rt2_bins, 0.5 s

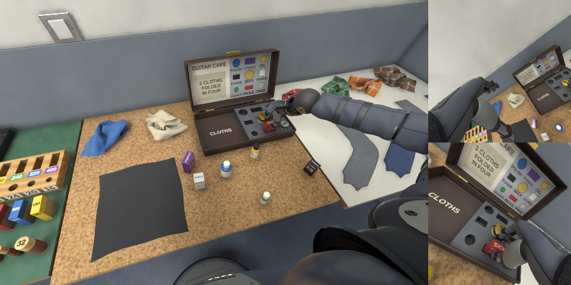R 554 -405 73, 0 1 -100, 100 -8 0, 13, tips 15 31 124, 24 59 126, 7 60 125, -10 42 56, -22 42 51. L 500 -96 558, 0 0 -100, -100 0 0, 96, tips 15 12 123, 21 -106 124, 4 -106 125, -13 -107 122, -28 -104 102. Base. Head -18 52. Camera 122 -23 625, 59 -19 -79, -31 -95 0

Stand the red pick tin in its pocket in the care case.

0 128 128 116 128 128 128 255 128 128 128 128 128 128 128 128 128 128 128 128 128 128 128 128 128 128 128 128 128 0 128 128 128 128 128 128 128 128 128 128 128 128 128 128 128 128 128 128 128 128
